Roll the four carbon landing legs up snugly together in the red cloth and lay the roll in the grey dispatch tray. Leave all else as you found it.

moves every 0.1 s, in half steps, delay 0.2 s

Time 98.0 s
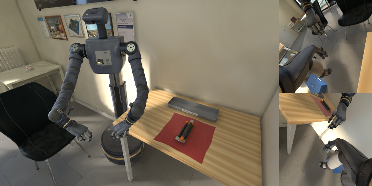C531 R398666398504600499598496479043t515518625i523575625m506575625r490540566l479539560e357618477 L454666396496600499598504517043t515482624i524424625m506424625r490460566l479461560e494631473

B500500447
L503500501 B500500455
R502500499 B500500464
L503500501 B500500474
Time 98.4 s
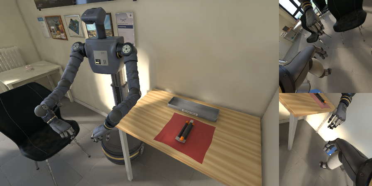C531 R373666405504600499593496463043t515518625i523575625m506575625r490540566l479539560e346618490 L429666394496600500600504501043t515482624i524424625m506424625r490460566l479461560e481631463

R504498498 B500500484
R506498499 L504500500 B501500494
B510500500
B524500501
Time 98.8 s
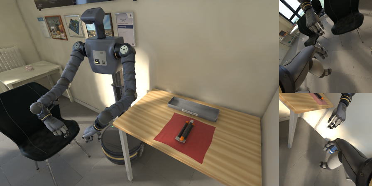C531 R366666408504600498591496458043t515518625i523575625m506575625r490540566l479539560e343617494 L421666394496600500600504495043t515482624i524424625m506424625r490460566l479461560e476631460

B538500500
B548500500
R494508492 B552500500
B549500500
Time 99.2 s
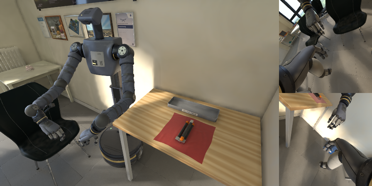C531 R361666395503600498591496458043t515518625i523575625m506575625r490540566l479539560e338618480 L416666381496600500600504496043t515482624i524424625m506424625r490460566l479461560e471631447

B540500500
B526500500
B511500500
L503494507 B502500504
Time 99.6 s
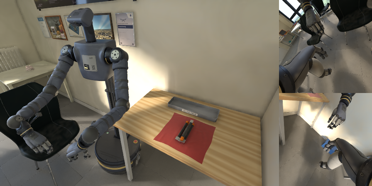C531 R354667377504600499591496458043t515518625i523575625m506575625r490540566l479539560e331617464 L409666363496600501600504496043t515482624i524424625m506424625r490460566l479461560e465631431

B499500512
B499500522
R503502497500498500500 L503502497500498500500 B500500530
B500500538
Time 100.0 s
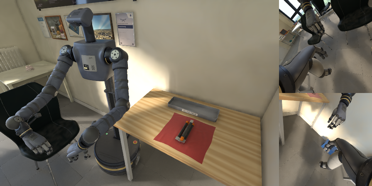C531 R359666377504600498592496461043t515518625i523575625m506575625r490540566l479539560e333617461 L414665364496600500600504499043t515482624i524424625m506424625r490460566l479461560e467631432

B500500545
B500500553
L503498503 B500500559
R502498499 B500500565
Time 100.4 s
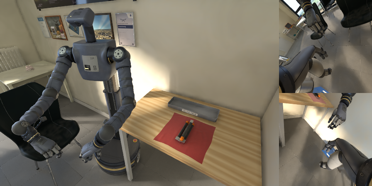C531 R378666370504600499597496475043t515518625i523575625m506575625r490540566l479539560e341617451 L435666365496600500599504513043t515482624i524424625m506424625r490460566l479461560e478632440

B500500570
R502500499 B500500574
B500500578
B500500580
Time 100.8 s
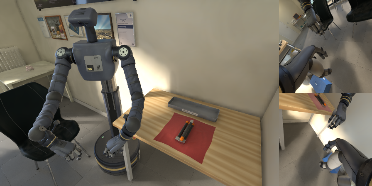C531 R410666365504600500600496495043t515518625i523575625m506575625r490540566l479539560e357617437 L466666372496600499594504533043t515482624i524424625m506424625r490460566l479461560e494632455

R501498502 B500500582
L501500502 B500500583
B500500583
B500500582
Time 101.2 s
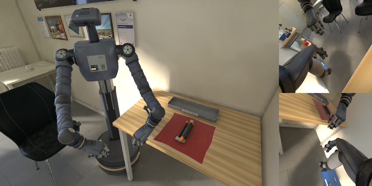C531 R448666369504600501598496520043t515518625i523575625m506575625r490540566l479539560e379617425 L501666389497600498584504555043t515482624i524424625m506424625r490460566l479461560e507632476

B500500580
B500500577
B500500573
B500500569
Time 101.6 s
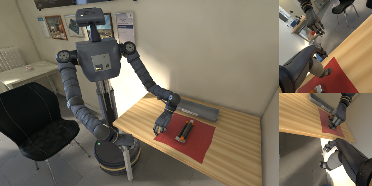C531 R483666381504600502590496542043t515518625i523575625m506575625r490540566l479539560e403617420 L529666414497600497568504573043t515482624i524424625m506424625r490460566l479461560e515632499

B500500563
B500500557
R497500499 L497498499 B500500550
B500500543
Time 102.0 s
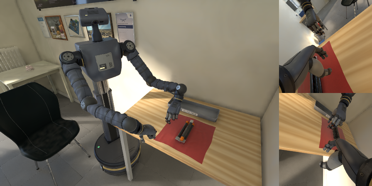C531 R508666397503600502581496559043t515518625i523575625m506575625r490540566l479539560e422617419 L548666438498600496553504585043t515482624i524424625m506424625r490460566l479461560e517632519

L498500496 B500500535
B500500527
R497500499 B500500518
B500500510
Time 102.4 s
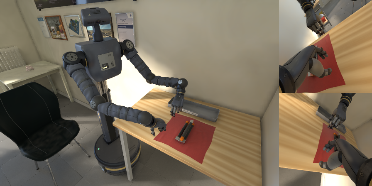C531 R521666408503600503574496568043t515518625i523575625m506575625r490540566l479539560e433617420 L556666453498600496543504590043t515482624i524424625m506424625r490460566l479461560e516632530

R497500497 L497498497
hold
hold
hold
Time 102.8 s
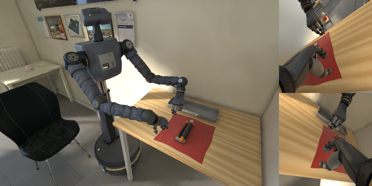C531 R522666409503600503572496569043t515518625i523575625m506575625r490540566l479539560e434617421 L556666455498600496541504591043t515482624i524424625m506424625r490460566l479461560e516632531

hold
R504522505500498500500 L503524507500498500500
R509544509 L507546510
R510550508 L507554510
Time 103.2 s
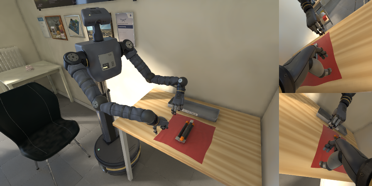C531 R523668410503600503572496569043t515518625i523575625m506575625r490540566l479539560e435617421 L557667455498600496541504591043t515482624i524424625m506424625r490460566l479461560e516632532

R506542504 L505546506
R503530501 L502532504
R500520500 L498518501
R500512500 L497510499
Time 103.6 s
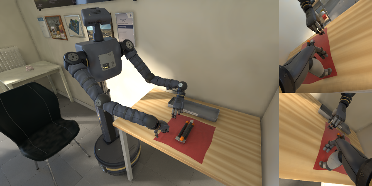C531 R524677411503600503572496570043t515518625i523575625m506575625r490540566l479539560e438616424 L558677457498600496541504591043t515482624i524424625m506424625r490460566l479461560e515633532

R498506501 L498506501
R491506504e483510492 L494506505
R483506510t500500499e469522490 L485504511
R471506518e455536494 L471504518t501501500
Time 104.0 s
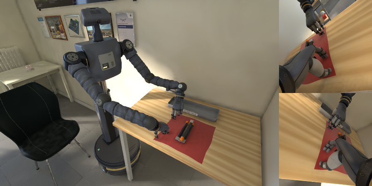C531 R524678411503600502572496569042t514518625i523575625m506575625r490540566l479539560e438616423 L557678457499600496541504591042t514482624i524424625m506424625r490460566l479461560e514633533

R461506524 L461504524
R449504532t503499500 L451504533t502502501
R440504538 L445504538t503502501
R437504540t503498501 L439504541
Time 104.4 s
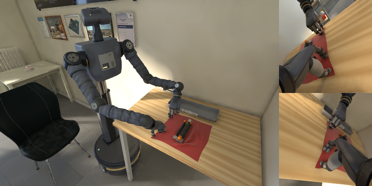C531 R516678416503600502572496570041t513519624i523575625m506575625r490540566l479539560e427625422 L550678461499600496541504591042t513481624i524424625m506424625r490460566l479461560e509638539

R435504540t503498501 L436506542
R433504541 L434506543t504501500e446524551
R431504542t503498501 L434506543
R431504542 L434506543
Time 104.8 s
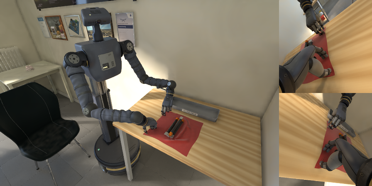C531 R503678424504600502572496569042t515518624i523575625m506575625r490540566l479539560e411633424 L537678470499600496541504591043t514482624i524424625m506424625r490460566l479461560e499643550

R433506541 L435506545
R433506541 L434504543
R433506541t502498500 L436504542t504502501
R434506543 L436504542e443504548
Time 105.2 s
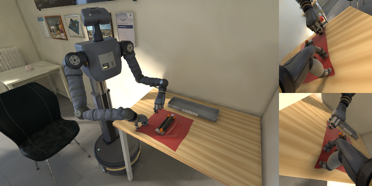C531 R490678432504600502572496569042t515518625i523575625m506575625r490540566l479539560e396638426 L523678478499600496541504591042t515482624i524424625m506424625r490460566l479461560e489645561

R433506541 L436506542
R433506541 L435506540
R437504540 L439506541
R446504536 L448506537t502502500
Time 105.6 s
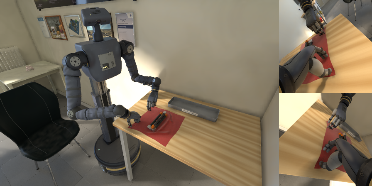C531 R476678441504600502572496569042t515518624i523575625m506575625r490540566l479539560e382640429 L510678487499600496541504591043t515482625i524424625m506424625r490460566l479461560e478645571

R455504527 L459506530
R467504519 L468506521
R476504515 L476506515e472496515
R486504508 L487504510
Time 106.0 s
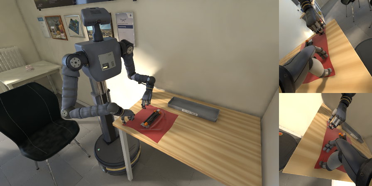C531 R467678447503600502572496570043t515518624i523575625m506575625r490540566l479539560e372640431 L501678493499600496541504591043t515483624i524424625m506424625r490460566l479461560e470643579

hold
hold
hold
R499484498 L503484501
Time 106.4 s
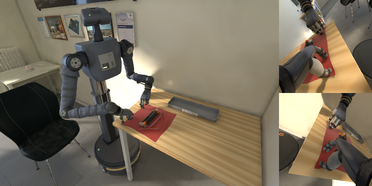C531 R466678448503600502572496570043t515518624i523575625m506575625r490540566l479539560e371640432 L499678494499600496541504591043t515483624i524424625m506424625r490460566l479461560e468643579

R504460494 L507460497
R529436478500498500500t499500500 L530436480t499499500
R554430458t498501500e570494466 L558430463500502500500
R577450441500496500500e590490466 L584450449500506500500t498499500e591510426
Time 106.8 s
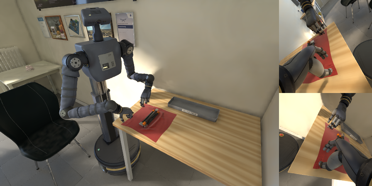C531 R468670446503600502571496570044t517516625i523575625m506575625r490540566l479539560e375639428 L501670492499600496541504591044t517484625i524424625m506424625r490460566l479461560e473644577

R591476430500494500500 L600476439501508502500t499499500e594500418
R595490424 L604492433501506502500e591490419
R595496424500496500500 L602498434500506500500e585484422
R594500427500496500500 L603500436497506499500e579476422
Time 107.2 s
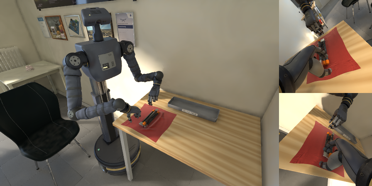C531 R486663432503600503569496572043t515517625i523575625m506575625r490540566l479539560e395635421 L522663480498600497545504589043t515482625i524424625m506424625r490460566l479461560e494644560

R594504427500496500500 L603502436497506499500e575468422
R590514428499496498500 L597512438499506498500e565464425
R584526433499496498500 L590524442499506498500
R564528447 L570528455
